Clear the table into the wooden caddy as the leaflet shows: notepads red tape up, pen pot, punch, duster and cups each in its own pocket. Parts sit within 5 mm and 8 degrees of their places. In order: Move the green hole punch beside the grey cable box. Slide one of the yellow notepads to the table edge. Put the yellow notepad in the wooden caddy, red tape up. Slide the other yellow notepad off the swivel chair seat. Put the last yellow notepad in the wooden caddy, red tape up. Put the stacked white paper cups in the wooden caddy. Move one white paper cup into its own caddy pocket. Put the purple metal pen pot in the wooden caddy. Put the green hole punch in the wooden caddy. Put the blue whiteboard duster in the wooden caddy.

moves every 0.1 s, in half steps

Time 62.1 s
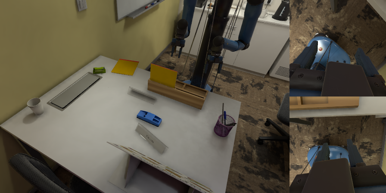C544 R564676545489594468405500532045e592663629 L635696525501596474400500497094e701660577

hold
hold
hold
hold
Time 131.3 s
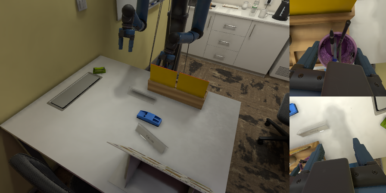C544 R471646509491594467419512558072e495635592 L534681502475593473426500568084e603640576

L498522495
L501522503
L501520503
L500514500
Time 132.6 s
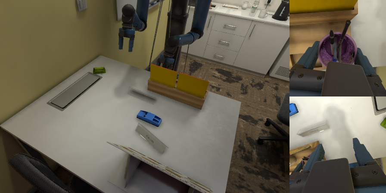C544 R472645509491594467419512558072e495635592 L534687502475593472427500568084e603640576

hold
hold
hold
hold
R487508509500494500522 L512488513
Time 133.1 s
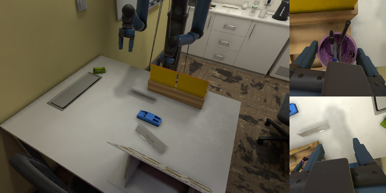C544 R471645509491594467419512558072e495635592 L534687502475593472427500568094e603640576

R469520518501488503500 L524476528
R445536530503480504500 L541458547
R423548542504470504500 L555442561
R412556548504466506500 L546426552
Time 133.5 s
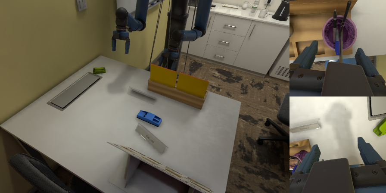C544 R462652514493594468413510547094e492636598 L541680509474593472427500568094e611639585

R409558548504464506500 L527418531
R409560548504464506500 L497428496
R408560546504466506500 L473444469
R408560546502466505500 L470468465
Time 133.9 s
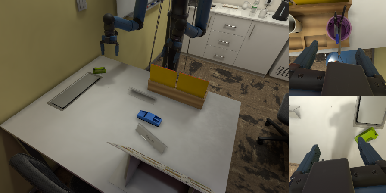C544 R439667527499595469402505518094e488637603 L543662512474593472427500568094e608639582

R408558546502464505500 L477490475
R412556548502464505500 L488498487
R419550547502468505500
R438536534500476504500
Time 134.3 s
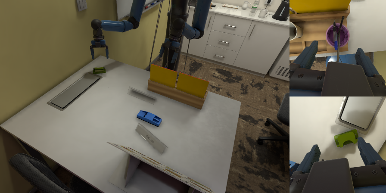C544 R420680537505595470400502491094e479635603 L540661508475593473427500568094e604640578

R461524521500486504500
R482512509501494503500 L500500500
R495502502501498503500
hold
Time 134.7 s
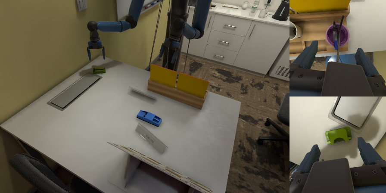C544 R414683540505595471401500484094e477634603 L540661509475593472427500568094e604640578

hold
R501518494500498500496
R502540487500496500500
R503558481500494500500
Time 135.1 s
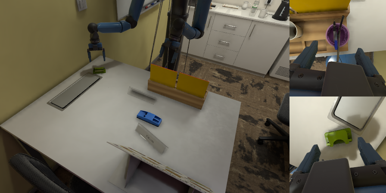C544 R415687539505596471401500483094e476634603 L540661509475593472427500568094e604640578

R504566479502494501500
R505558485
R505544489500498500500
R501528494
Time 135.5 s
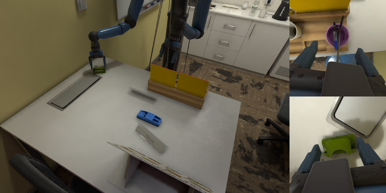C544 R415700535506596472402500479090e474633600 L540661509475593472427500568094e604640578

R500518496
hold
hold
hold
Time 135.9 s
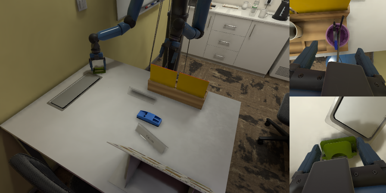C544 R415703534506596472402500479090e474632599 L540661509475593472427500568094e604640578

hold
R502500501500500500460
R502500501500500500460
R500500500500500500460
hold
R500498500500500500460
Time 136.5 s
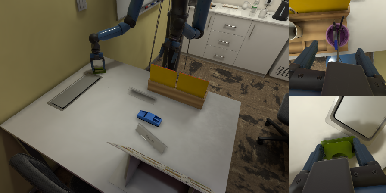C544 R416703534506596472402500479075e474632599 L540661509475593472427500568094e604640578

R500498500500500500460
R500500500500500500490
R500500500500500500490
R500500500500500500490
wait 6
R499500502
hold
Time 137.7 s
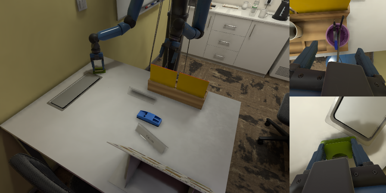C544 R416703534506596472402500479063e474632599 L540661509475593472427500568094e604640578

hold
hold
R500492500
R500482500
R500464500
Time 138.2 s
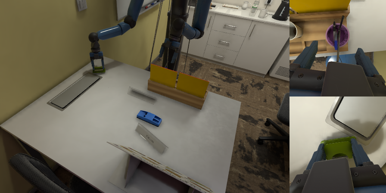C544 R415700534506596472402500479063e474633600 L540661509475593472427500568094e604640578

R506448501500502500500
R527440504500506500500
R555438507500512500500
R581440512498516499500
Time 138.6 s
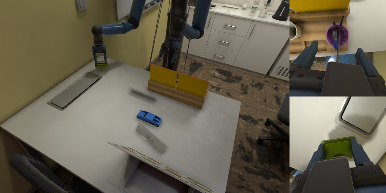C544 R424687536504596471401500486063e481635603 L540661509475593472427500568094e604640578

R598440515498520499500
R602440515498520499500
R603442513498520499500
R605442514498522499500
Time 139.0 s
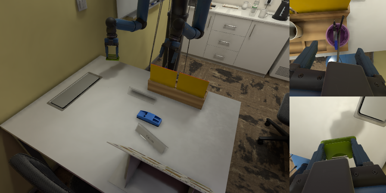C544 R446673539498595470400499503063e496640614 L540661509475593472427500568094e604640578

R605442514496522498500
R603442513496520498500
R602442515496520498500
R596446514496520498500
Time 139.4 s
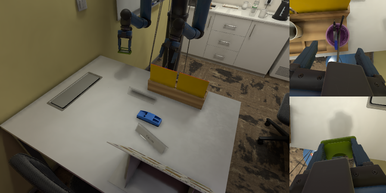C544 R466662542494595468401499517063e504640624 L540661509475593472427500568094e604640578

R586452512498518499500
R564464507498512499500
R538480504498506499500
R517492502
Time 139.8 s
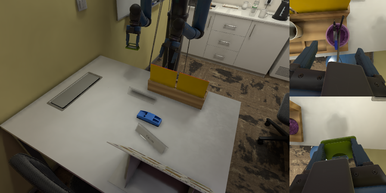C544 R481654544490594467404499527063e505640629 L540661509475593472427500568094e604640578

R504496500
hold
hold
hold
B501501505
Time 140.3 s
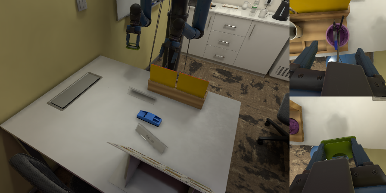C544 R481654544491594467404500527063e505640629 L540661509475593472427500568094e604640578

B502503513
R501500498500502500500 B504504522
B505506531
B507508539
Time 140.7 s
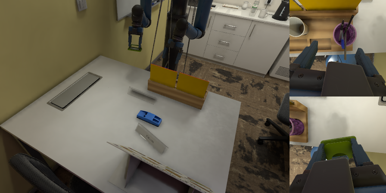C544 R487654537493594467402500521063e505640623 L548661506477593471422500563094e607640579

B508510547
B509511554
B509512561
B510513567
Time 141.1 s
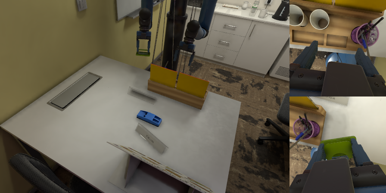C544 R501654522497594466400500508063e507640608 L566661500481593468414500552094e615640581

B511514571
B512515574
B512516577
B513516578
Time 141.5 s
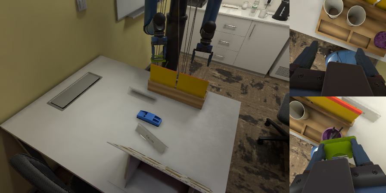C544 R527654504505594466401500485063e514640588 L595661497489593464405500531094e626640587

B513516579
B512516578
B511516576
B511515573
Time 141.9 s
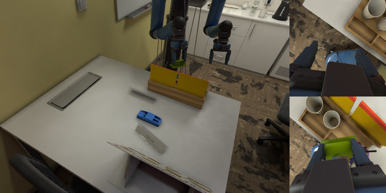C544 R563654490514594469409500459063e526640570 L631661501499593463400500504094e634640596

B511514570
B511513565
B510511559
B508510552
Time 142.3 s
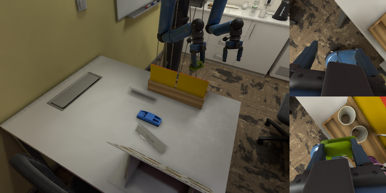C544 R592654486520594472419500441063e539640557 L656661511506593463401500484094e640640605

B507509544
B506507537
B505505528
B503504519
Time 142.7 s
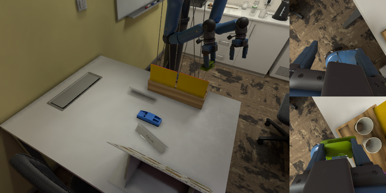C544 R609654487523594475427500432063e548640551 L669661520510593464404500472094e642640610

B502502510
hold
R497498501
hold
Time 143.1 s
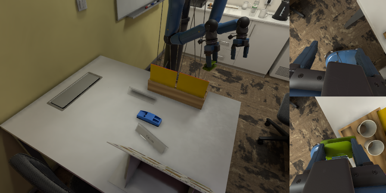C544 R611654487523594475428500431063e549640550 L671661521511593464404500471094e643640611

hold
hold
hold
R487506503502508501500
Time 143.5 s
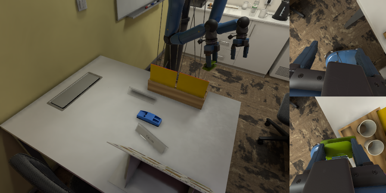C544 R611654487523594475428500431063e549640550 L671661521511593464404500471094e643640611

R470516505504520500500
R448530510506538501500
R423544515510556503500
R408554519509568504500
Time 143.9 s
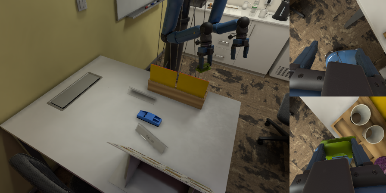C544 R600661489516596475411502454063e543639558 L671661521511593464404500471094e643640611

R398560521506576505500
R394562521503580504500
R394562521501578503500
R403556519498572504500
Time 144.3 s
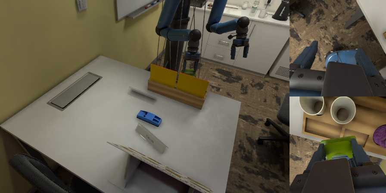C544 R576675494498597474401501512063e535634575 L671661521511593464404500471094e643640611

R418548517496562504500
R442532513495544502500
R465518507497526501500
R483508503499512502500
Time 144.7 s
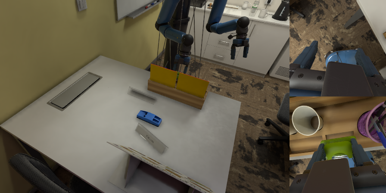C544 R563683497487596475411501546063e535630584 L671661521511593464404500471094e643640611

R496502500499504502500
hold
hold
R500512500
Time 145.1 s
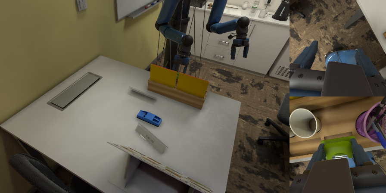C544 R562683497486596474412500548063e535630584 L671661521511593464404500471094e643640611

R502526501
R502542501
R500554500
R500546500
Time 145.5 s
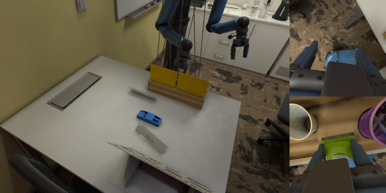C544 R562692497486596475412500548063e535630583 L671661521511593464404500471094e643640611

R500532500
R500524500499498497500
R502522501
R501520503
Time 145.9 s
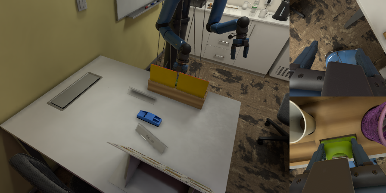C544 R562697497487596474412500547063e536630583 L671661521511593464404500471094e643640611

R498520504
R498516504
hold
R499512506
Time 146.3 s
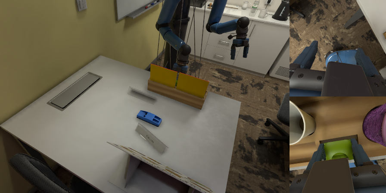C544 R562699496487596474412501547063e536630583 L670661521511593464404500471094e643640611

hold
R500498500500500500500
hold
hold
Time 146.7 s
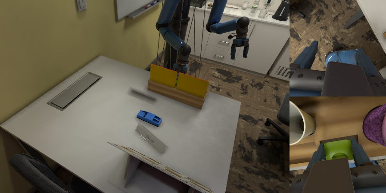C544 R562699496487596474412501547063e536631583 L671661521511593464404500471094e643640611

hold
hold
R500498500500500500513
hold
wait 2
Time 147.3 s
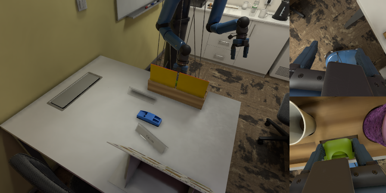C544 R562699496487596474412501547076e536631583 L671661521511593464404500471094e643640611

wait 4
R499500502500500500460
R499500502500500500460
R500500500500500500460
hold
hold
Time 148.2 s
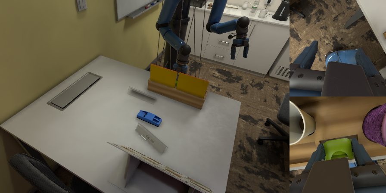C544 R562699496487596474412501547063e536630583 L671661521511593464404500471094e643640611

R500500500500500500490
R500500500500500500490
R500500500500500500490
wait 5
R501506503
R497510505
R496510504499502502500
R493508501496502503500
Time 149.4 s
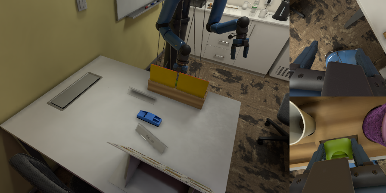C544 R562699496487595473412501547063e536630583 L671661521511593464404500471094e643640611

R493508501490500506500
R496510503484500510500
R499512506480500513500
R500512509480500513500
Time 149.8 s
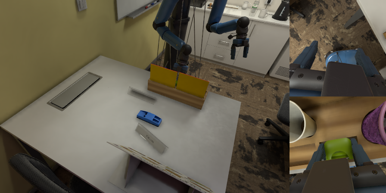C544 R562699496480590462412501547063e528629582 L671661521511593464404500471094e643640611

R499514511482500509500
R501518512485500508500
R501520512490500506500
R499522511496500504500
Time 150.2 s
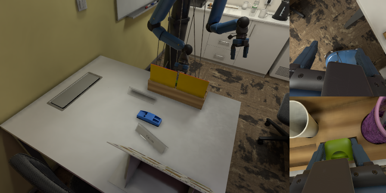C544 R562698496475583451412502547063e519628576 L670661521511593464404500471094e643640611

hold
hold
R500520509
R498518508
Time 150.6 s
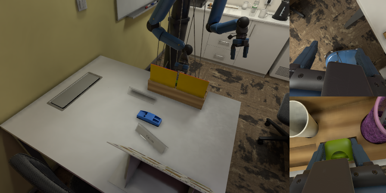C544 R562698496474582450412501547063e519628575 L670661521511593464404500471094e643640611

R499512506
R499508506
R496506503
R496506498
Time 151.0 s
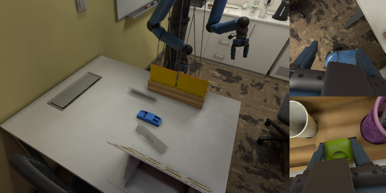C544 R562698496474583450412501547063e519628576 L671661521511593464404500471094e643640611

R496504498
R497504496
hold
hold
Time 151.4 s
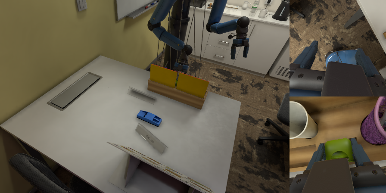C544 R562699496474583451412501547063e520628577 L671660521511593464404500471094e643640611

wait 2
R498502499
R498500499
R498496499
R499494497
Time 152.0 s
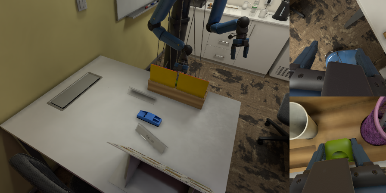C544 R561698495474583451412500547063e520628577 L671661521511593464404500471094e643640611

R500494496
R498496495
R498498495
R498500495
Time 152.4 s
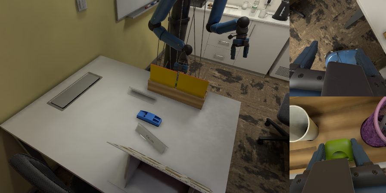C544 R561698494474583451412500547063e522628578 L671661521511593464404500471094e643640611

hold
hold
hold
R499498502497500501500
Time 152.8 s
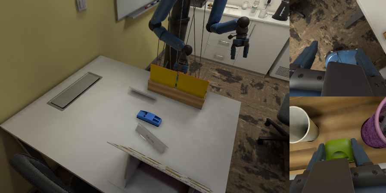C544 R561698494474583451412500547063e522628578 L671661521511593464404500471094e643640611

R501500503
R501502503494500504500
R501502503490500506500
R501504503488500505500
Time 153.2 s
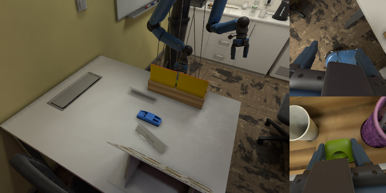C544 R561698494471579446412500547063e519628575 L671661521511593464404500471094e643640611

R501504503488500505500
R503502504490500506500
R503502504490500506500
R502502501494500504500
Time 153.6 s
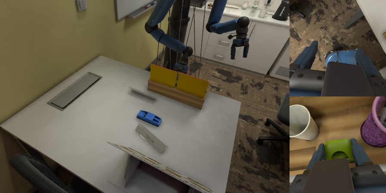C544 R561699495468573440412500547063e515628568 L671661521511593464404500471094e643640611

R500502500496500503500
hold
hold
R500500500500500500513
hold
